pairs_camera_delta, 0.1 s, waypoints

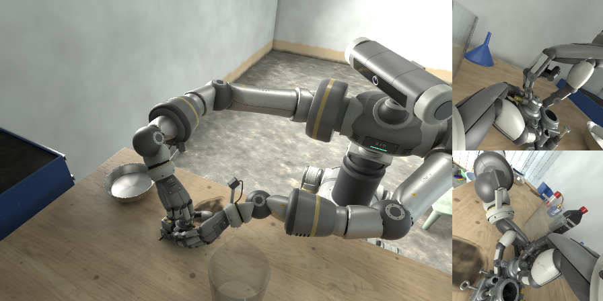R -108 162 738, -1 80 60, 63 47 -62, 20, tips 12 23 105, 20 56 106, 5 55 105, -8 34 53, -18 33 47. L -110 190 767, -88 4 47, 37 -57 74, 55, tips 13 -12 103, 17 -79 105, 3 -80 104, -11 -70 101, -23 -72 92. Camera 669, 2 -78 -62

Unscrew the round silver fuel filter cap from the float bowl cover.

R: position x=+2 y=+2 z=+0 rotation rx=+0.7 ry=-22.8 rz=-18.6 grip=-1 thumb thumb_x=+0 thumb_y=+2 thumb_z=+0 index index_x=+0 index_y=+0 index_z=+0 middle middle_x=+0 middle_y=+0 middle_z=+0 ring ring_x=+0 ring_y=+0 ring_z=+1 little little_x=+1 little_y=+0 little_z=+1 | L: position x=+0 y=+1 z=-1 rotation rx=+0.3 ry=-0.2 rz=-0.4 grip=-15 thumb thumb_x=+5 thumb_y=-40 thumb_z=-13 index index_x=-1 index_y=+32 index_z=-4 middle middle_x=+1 middle_y=+19 middle_z=-3 ring ring_x=+0 ring_y=+2 ring_z=+0 little little_x=+0 little_y=+0 little_z=+0
